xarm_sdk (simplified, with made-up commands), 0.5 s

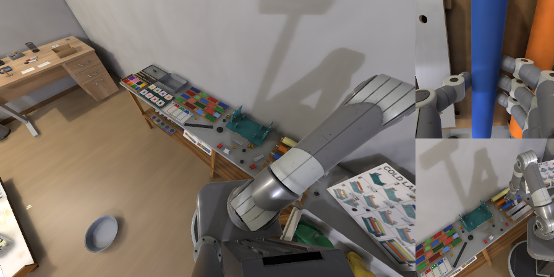R 304 -436 40, 8 -7 -99, 72 -69 10, 34, tips 0 -29 175, 30 28 178, 0 28 177, -30 28 178. Base. Camera 10 150 897, 54 -4 -84, -8 -100 0
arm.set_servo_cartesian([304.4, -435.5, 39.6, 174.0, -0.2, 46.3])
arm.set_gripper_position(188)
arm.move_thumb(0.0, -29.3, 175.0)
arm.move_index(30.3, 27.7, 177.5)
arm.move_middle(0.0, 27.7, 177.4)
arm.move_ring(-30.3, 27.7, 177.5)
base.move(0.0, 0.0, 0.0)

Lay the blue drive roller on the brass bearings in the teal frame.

arm.set_servo_cartesian([328.1, -421.6, 106.1, 174.3, 0.1, 46.3])
arm.set_gripper_position(104)
arm.move_thumb(0.0, -6.2, 166.4)
arm.move_index(30.3, 14.6, 173.8)
arm.move_middle(0.0, 15.7, 173.7)
arm.move_ring(-30.3, 14.6, 173.9)
base.move(0.1, 0.0, 0.0)
